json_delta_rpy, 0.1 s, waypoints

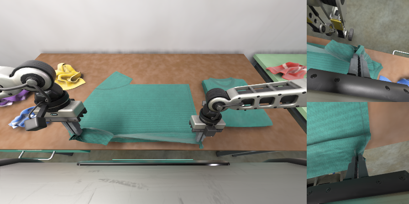R 211 -202 873, -36 0 -93, 0 -100 0, 5. L 214 275 973, -36 0 -93, 0 100 0, 3. Base. Head 0 58. Camera 109 0 1339, 53 0 -85, 0 -100 0

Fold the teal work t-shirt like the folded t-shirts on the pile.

{"right": {"position": {"x": -11.8, "y": -0.2, "z": -3.5}, "rotation": {"roll": 0.0, "pitch": -1.1, "yaw": -0.1}, "grip": 0.06}, "left": {"position": {"x": -19.5, "y": -0.5, "z": 0.6}, "rotation": {"roll": 0.0, "pitch": -0.7, "yaw": -0.3}, "grip": 0.00}, "base": {"forward": 0.2, "left": 0.0, "turn_left": 0.0}, "head": {"pan": -0.1, "tilt": -0.1}}
